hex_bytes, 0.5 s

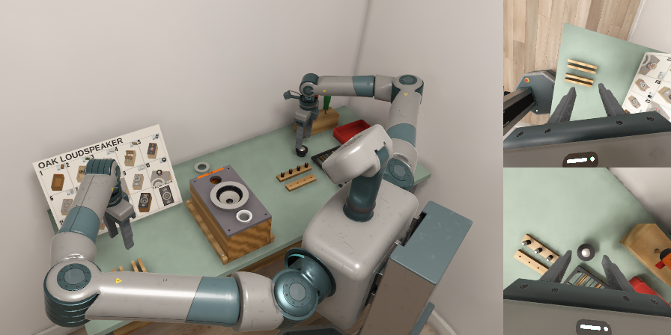R 233 1114 1383, 0 100 0, 49 0 87, 76. L -354 1002 781, 0 100 0, -80 0 60, 56. Base. Camera 1990, 1 68 74, 100 -2 0

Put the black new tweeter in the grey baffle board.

8067E483180780F7FB68C8008008008008008008FE800800800
